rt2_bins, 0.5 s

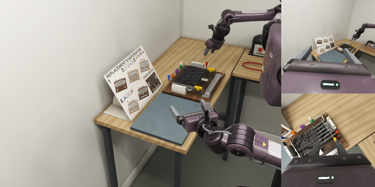R 333 -579 208, 29 -35 -89, -77 -64 0, 50. L 457 273 404, 44 -90 -7, -90 -44 -2, 110. Base. Camera 467 1142 1045, 15 -82 -56, -99 -15 -5

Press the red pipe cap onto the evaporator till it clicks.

1 128 128 128 128 128 128 138 128 128 128 128 128 128 0 128 128 128
